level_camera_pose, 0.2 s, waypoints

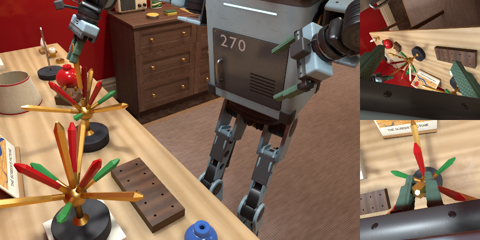R -327 368 894, -42 87 -27, -56 -1 83, 17. L 236 296 649, -43 71 55, -6 59 -80, 110. Base. Camera 697, 1 55 83, 100 -2 0
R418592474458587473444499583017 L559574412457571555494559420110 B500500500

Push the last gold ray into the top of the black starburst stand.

R418595473458587472444499583000 L559574412457572555494558419110
